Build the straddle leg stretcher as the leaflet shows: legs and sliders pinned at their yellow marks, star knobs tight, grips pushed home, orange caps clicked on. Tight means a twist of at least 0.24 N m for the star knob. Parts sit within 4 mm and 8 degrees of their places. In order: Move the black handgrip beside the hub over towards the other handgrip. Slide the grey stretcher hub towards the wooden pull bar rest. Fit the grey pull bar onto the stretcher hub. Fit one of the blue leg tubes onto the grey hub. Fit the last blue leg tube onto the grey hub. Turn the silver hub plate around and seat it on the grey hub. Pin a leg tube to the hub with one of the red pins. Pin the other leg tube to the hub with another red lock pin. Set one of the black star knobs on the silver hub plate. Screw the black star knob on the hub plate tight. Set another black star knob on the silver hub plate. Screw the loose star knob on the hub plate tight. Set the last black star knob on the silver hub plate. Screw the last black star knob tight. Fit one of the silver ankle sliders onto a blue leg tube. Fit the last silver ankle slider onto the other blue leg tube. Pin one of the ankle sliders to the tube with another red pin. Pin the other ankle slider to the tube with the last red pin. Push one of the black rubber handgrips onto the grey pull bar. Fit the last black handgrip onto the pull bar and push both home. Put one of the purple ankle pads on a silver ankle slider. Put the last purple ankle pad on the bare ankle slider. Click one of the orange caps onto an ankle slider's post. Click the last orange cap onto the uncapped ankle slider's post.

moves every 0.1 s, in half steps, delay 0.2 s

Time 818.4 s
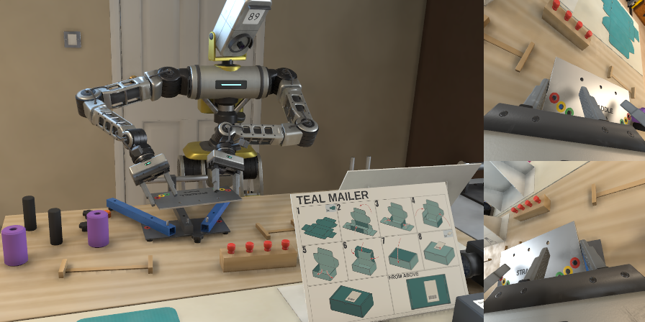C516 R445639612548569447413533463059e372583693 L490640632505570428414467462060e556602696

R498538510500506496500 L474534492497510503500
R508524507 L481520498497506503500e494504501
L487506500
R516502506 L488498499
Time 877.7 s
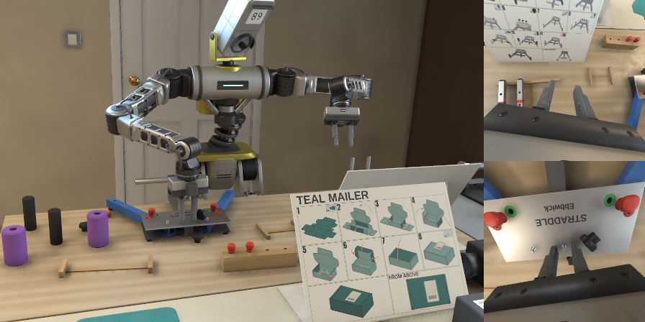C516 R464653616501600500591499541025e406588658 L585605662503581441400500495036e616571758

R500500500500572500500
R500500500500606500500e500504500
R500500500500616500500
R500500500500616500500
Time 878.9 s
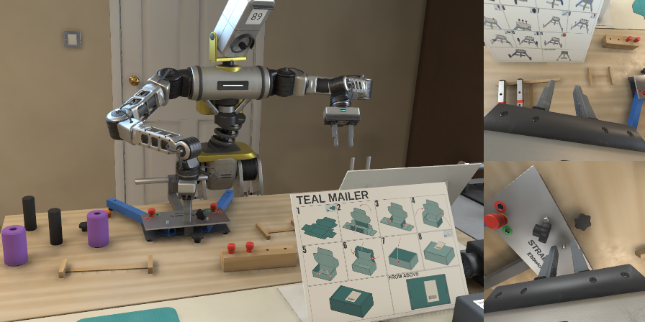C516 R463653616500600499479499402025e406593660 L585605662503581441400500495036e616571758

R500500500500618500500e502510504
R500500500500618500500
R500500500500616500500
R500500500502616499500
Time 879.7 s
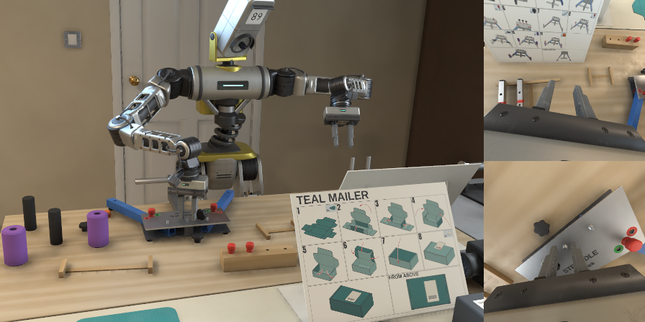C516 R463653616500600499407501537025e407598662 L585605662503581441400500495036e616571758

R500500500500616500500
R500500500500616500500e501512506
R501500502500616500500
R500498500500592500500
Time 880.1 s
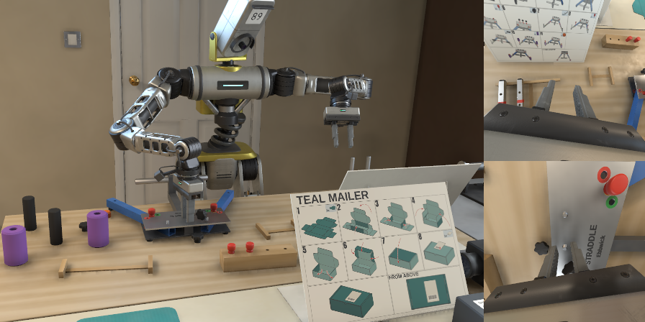C516 R463654616500600500469500595025e409602663 L585605662503581441400500495036e616571758

R500500500500544500500
hold
hold
R500500500499500498500
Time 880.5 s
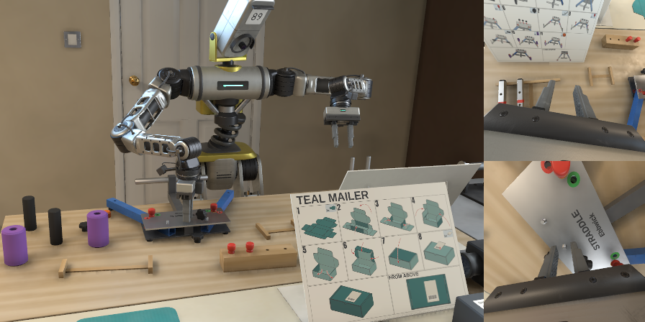C516 R463653616500600500510500600025e409604664 L585605662503581441400501495036e616571758

hold
R500500500500500500500
R500500500500500500518
hold
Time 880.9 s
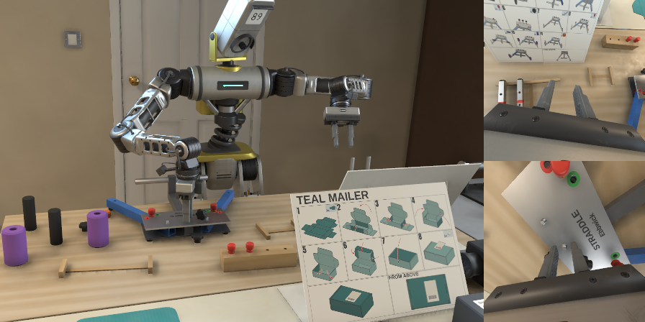C516 R463654616501600499510500600025e409604664 L585605662503581441400501495036e616571758

hold
hold
R500500500501474502500
R500500500501428502500
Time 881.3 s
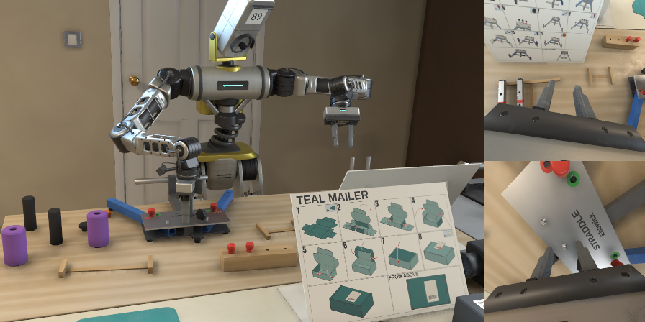C516 R463653616501600499510501600043e409604664 L585605662503581441400500495036e616571758

R502500499500394500500
R500500500500384500500e490480493
R500500500500384500500
R500500500500384500500
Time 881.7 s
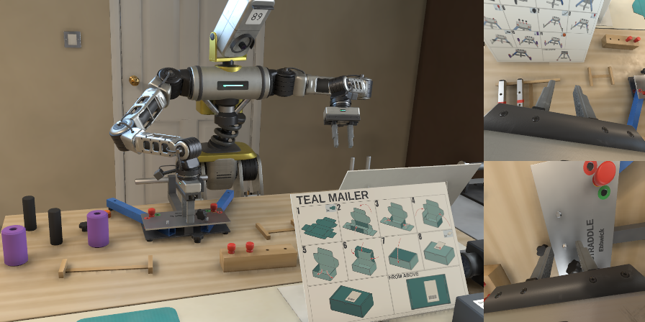C516 R463654616500600500445500584043e408601662 L585605662503581441400500495036e616571758

R500500500500382500500
R500500500500382500500
R500500500498384501500e495482494
R500502500498384501500
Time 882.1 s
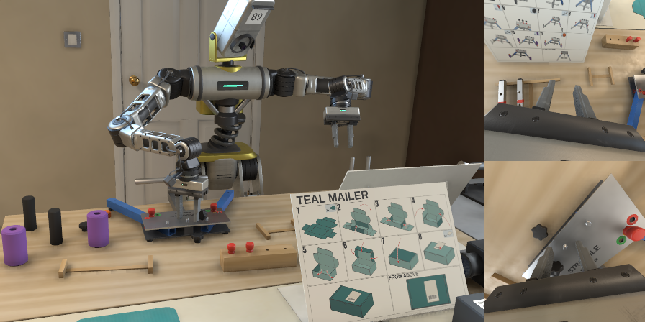C516 R464654616501600500401501512043e407598661 L585605662503581441400500495036e616571758

R500500500500384500500
R498500501501384502500
R500500500500382500500
R500500500500382500500
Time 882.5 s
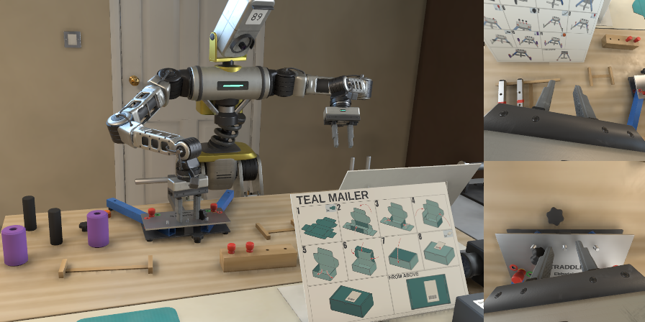C516 R463654616500600500420500440043e406596661 L585605662503581441400500495036e616571758

R499500498498384501500e498484495
R500500500498384501500
R500500500500382500500
R500500500501382502500
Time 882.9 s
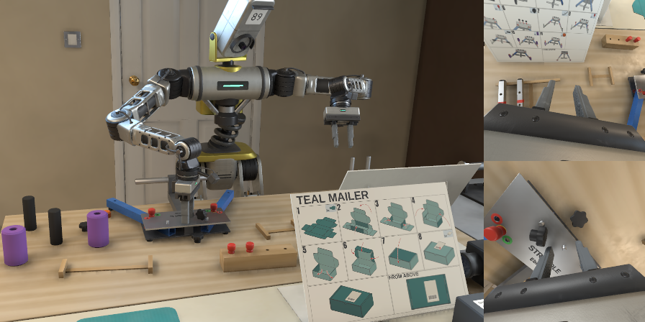C516 R463654616501600499505499400043e406592660 L585605662503581441400500495036e616571758

R500500500498384501500
R503500501500384500500
R500500500500384500500e500486496
R500500500500382500500
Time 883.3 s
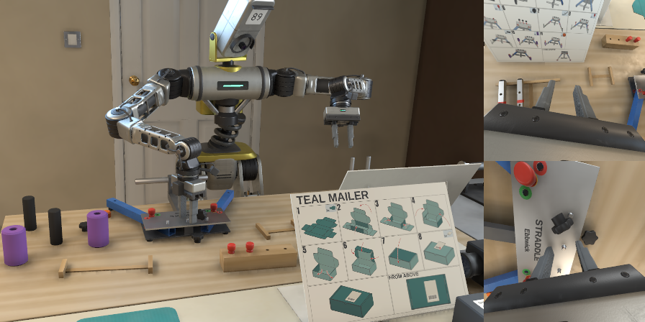C516 R463654616500600500580499440043e406591659 L585605662503581441400500495036e616571758

R500500500498382501500
R500500500498384501500
R499500498500410500500
R500500500500456500500
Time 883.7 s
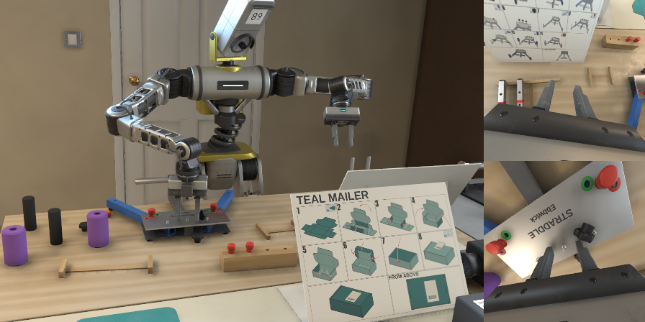C516 R464654616500600499597500523043e406589658 L585605662503581441400500495036e616571758

R500500500500488500500
hold
hold
R500500500500502500482
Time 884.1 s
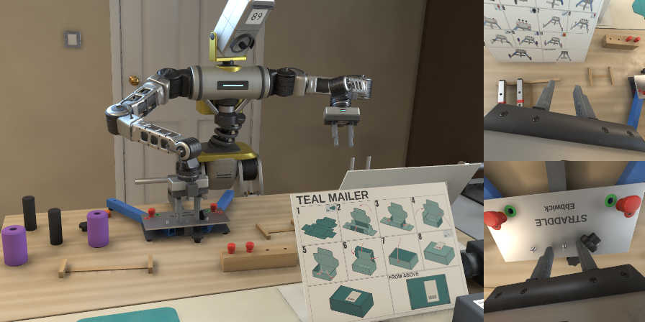C516 R463654616501600500591500542043e406588658 L585605662503581441400500495036e616571758

hold
R500500500500500500500
hold
R500500500500526500500
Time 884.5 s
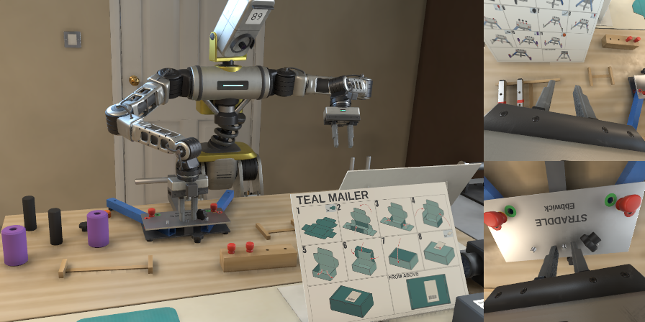C516 R463654616501600499591500541025e406588658 L585605662503581441400500495036e616571758

R500500500500572500500
R500500500500604500500e500502500
R500500500500616500500
R500500500500618500500
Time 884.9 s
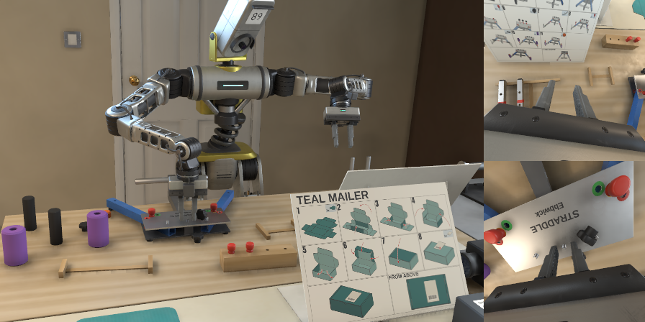C516 R463654616500600499600500497025e406589659 L585605662503581441400500495036e616571758

R501500502500616500500
R500500500502616499500
R500500500499618498500e501506502
R500500500500618500500
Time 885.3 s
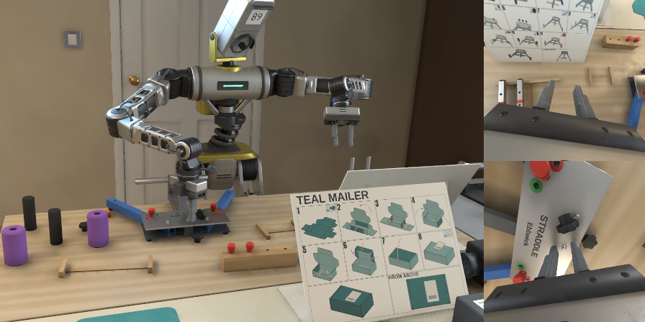C516 R463654616500600500562500422025e406591659 L585605662503581441400500495036e616571758

R500500500500616500500
R500502500500616500500
R500500500500616500500
R500500500501618497500e501508502
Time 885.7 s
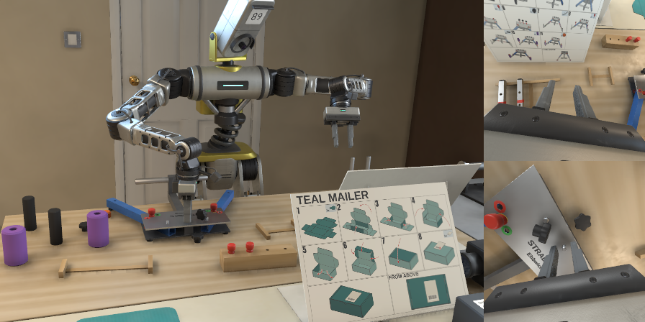C516 R463654616500600499491499400025e406592660 L585605662503581441400500495036e616571758

R500500500499618498500
R498500501500616500500
R500500500502616499500
R500500500502618499500
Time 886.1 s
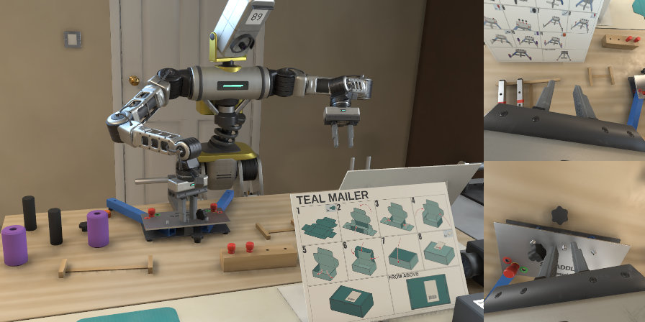C516 R463654616500600499412500453025e406596661 L585605662503581441400500495036e616571758

R500502500500618500500e502508504
R502500499500616500500
R500500500500616500500
R500500500500616500500
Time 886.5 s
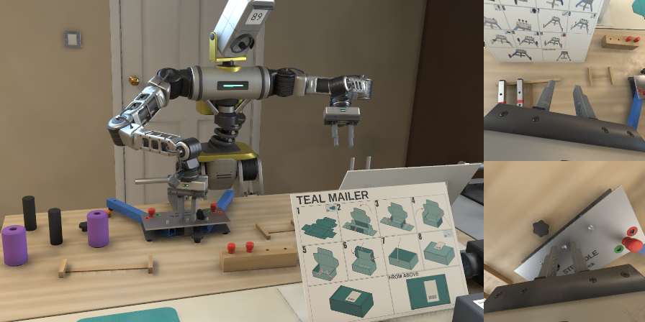C516 R463654616500600500407500537025e407598661 L585605662503581441400501495036e616571758

R500500500499618498500
R500500500499618498500
R501500502500616500500e504512505
R500500500500590500500
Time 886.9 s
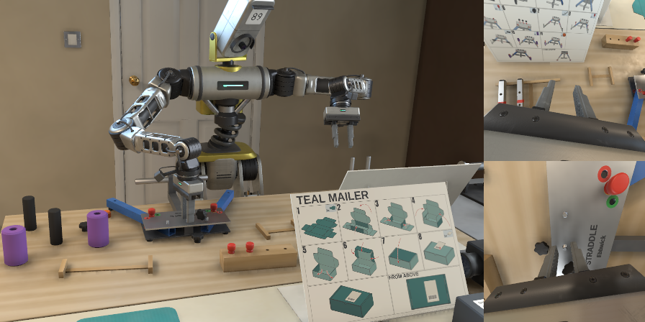C516 R463654616501600500469501595025e408602663 L585605662503581441400500495036e616571758

R500500500500544500500
R500500500500512500500
hold
hold
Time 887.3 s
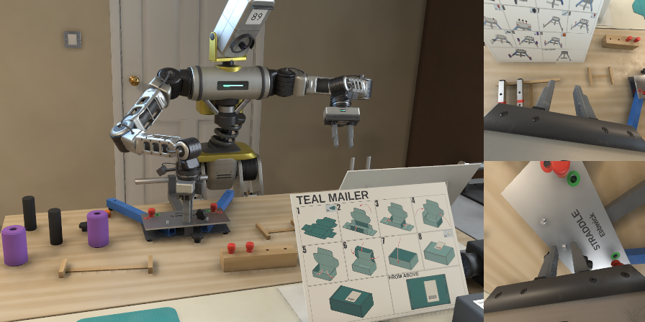C516 R463654616501600500510500599025e409603663 L585605662503581441400500495036e616571758

R500500500500498500518
hold
R500500500500500500500
hold
R500500500500474500500
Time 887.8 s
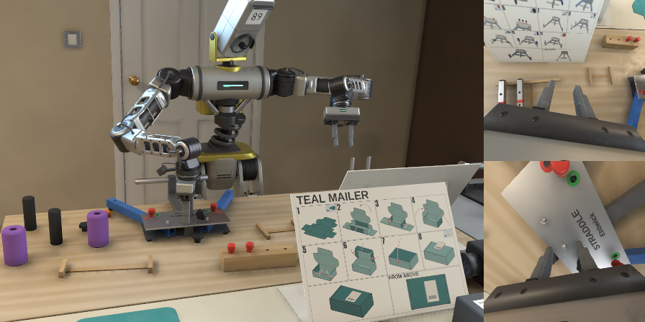C516 R463654616500600500510500600043e409603663 L585605662503581441400500495036e616571758

R500500500500428500500
R500500500500396500500
R500500500500384500500
R500500500500382500500e494480492
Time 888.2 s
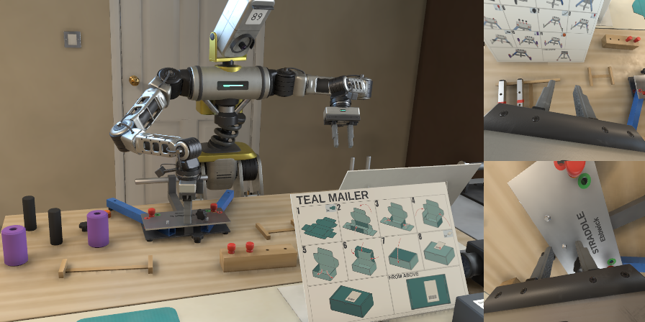C516 R463654616500600500475501597043e408602663 L585605662503581441400500495036e616571758

R500500500500384500500
R499500498498384501500
R500502500498384501500
R500500500501382502500
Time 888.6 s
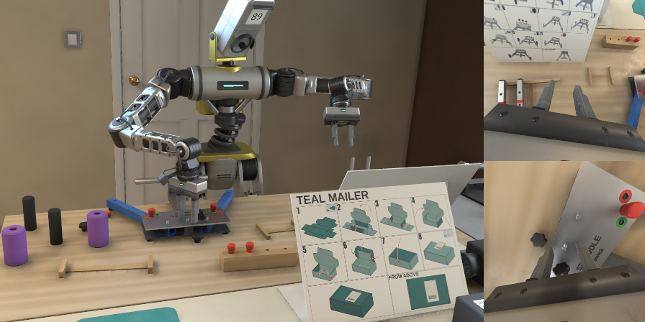C516 R464654616501600500415501553043e407599662 L585605662503581441400500495036e616571758

R500500500501382502500
R500500500500384500500e497480493
R500500500500384500500
R500500500500384500500
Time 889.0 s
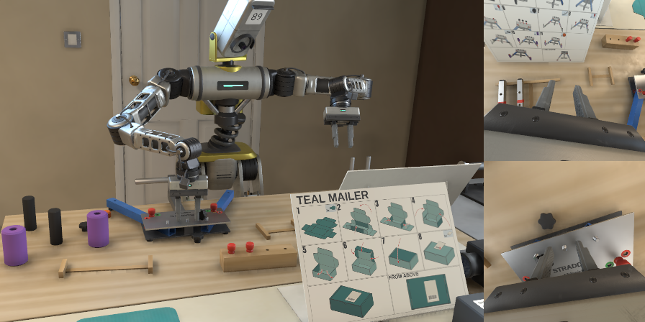C516 R463654616500600500409500459043e407595660 L585605662503581441400500495036e616571758

R500502500500384500500
R500500500500382500500
R500498500498382501500
R500500500498384501500
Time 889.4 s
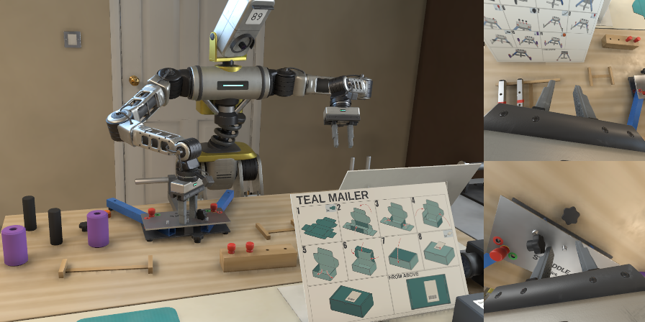C516 R463654616501600500473500404043e406593660 L585605662503581441400500495036e616571758

R500500500500384500500
R500500500501382502500e501482493
R500500500498382501500
R500500500500384500500
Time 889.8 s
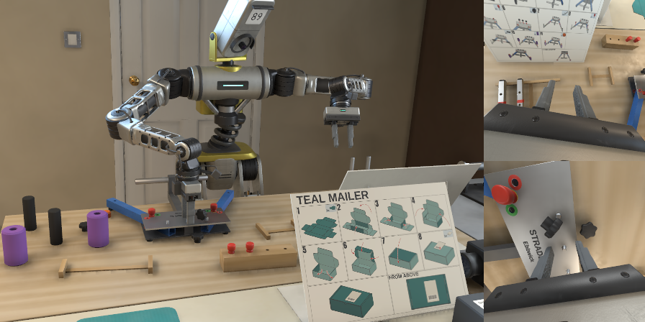C516 R463654616500600500556500417043e406591659 L585605662503581441400500495036e616571758

R500500500500384500500
R500500500500384500500
R500500500500382500500
R500500500498408501500
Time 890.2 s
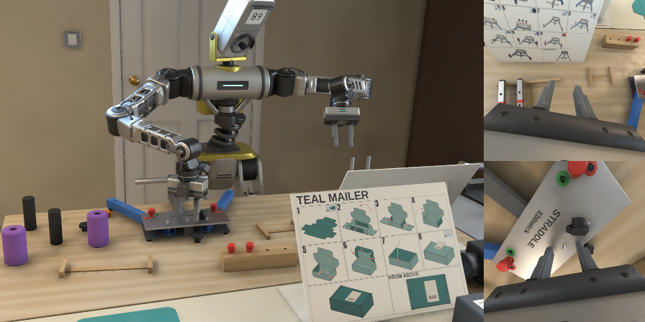C516 R463654616501600500599499490043e406589658 L585605662503581441400500495036e616571758

R500500500498456501500
hold
hold
R500500500500500500482
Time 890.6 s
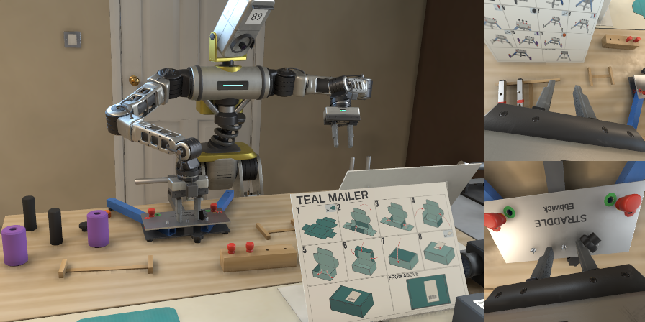C516 R463654616500600499591500541043e406588658 L585605662503581441400500495036e616571758

hold
hold
hold
R500500500502508499500
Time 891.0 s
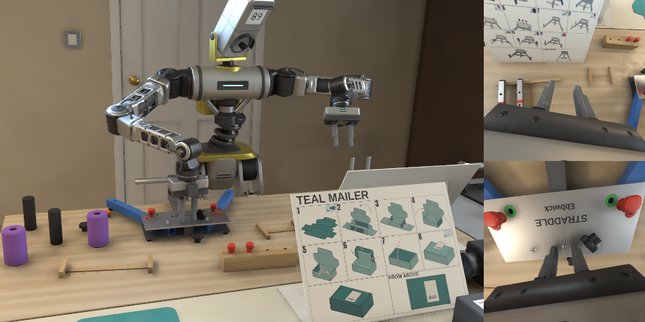C516 R463654616500600499591500542025e406588658 L585605662503581441400500495036e616571758

R500500500502546499500
R500500500500588500500e500500500
R500500500500608500500
R500500500500612500500
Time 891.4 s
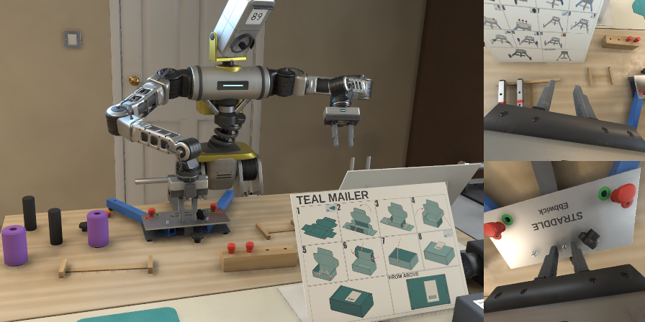C516 R463654616500600500600500509025e406589658 L585605662503581441400500495036e616571758

R500500500500612500500
R500500500500612500500
R500500500500612500500
R500500500500612500500e501504502
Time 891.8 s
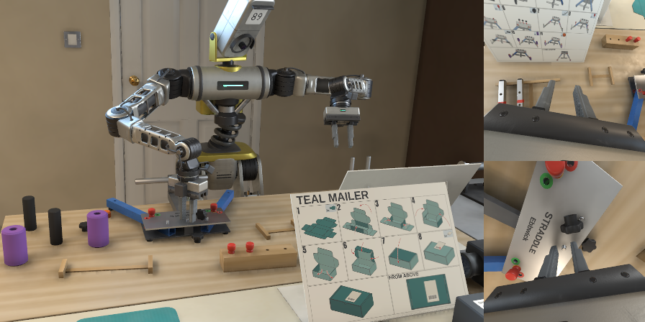C516 R463654616500600500574500432025e406591659 L585605662503581441400500495036e616571758

R500500500500612500500
R500500500499612498500
R500502500499612498500
R500500500502612499500
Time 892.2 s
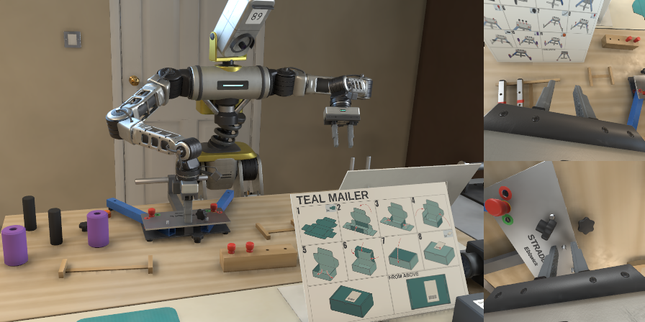C516 R463654616500600499499499400025e406592660 L585605662503581441400500495036e616571758

R500500500502612499500e503506501
R500500500500612500500
R500500500500612500500
R500500500500612500500
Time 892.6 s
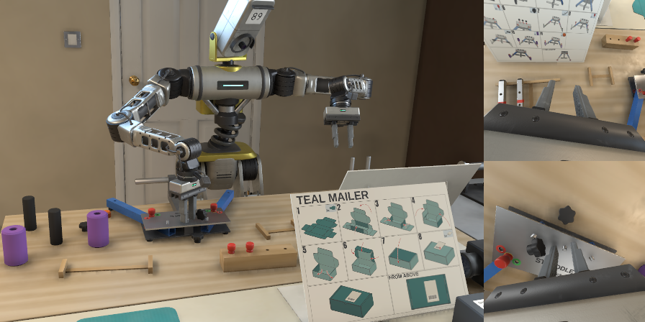C516 R463654616500600500432500426025e406594660 L585605662503581441400500495036e616571758

R500500500500612500500
R500500500500612500500
R500500500499612498500e501508502
R500500500499612498500
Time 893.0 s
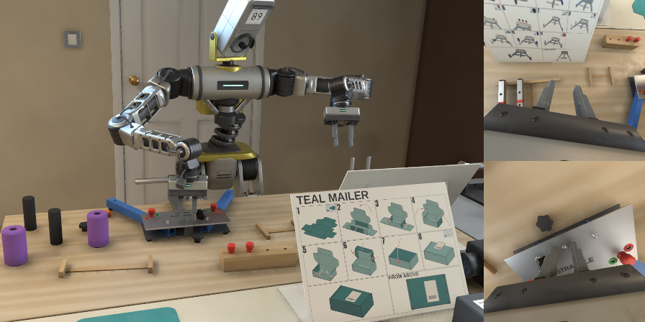C516 R463654616500600500401500511025e407598661 L585605662503581441400500495036e616571758

R500500500502612499500
R501500502502604499500
R500500500500566500500
hold
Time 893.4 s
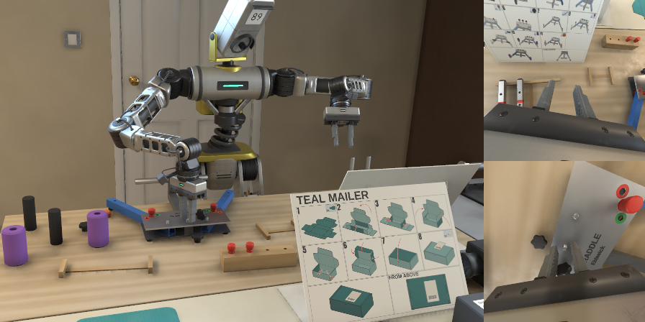C516 R463654616500600500440500580025e408600662 L585605662503581441400500495036e616571758

hold
hold
R500500500500534500500
R500500500500564500500
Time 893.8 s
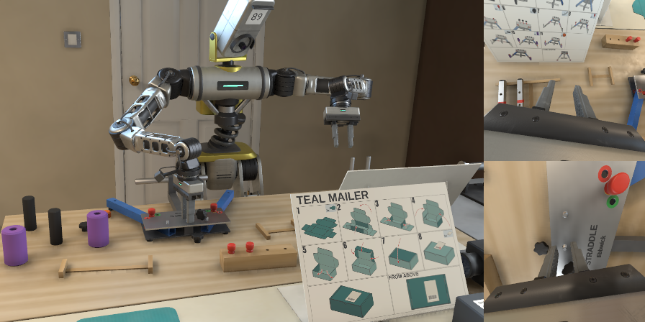C516 R463654616500600500449500586025e408601662 L585605662503581441400500495036e616571758

R500502500500548500500
R500500500500518500500
hold
R500500500
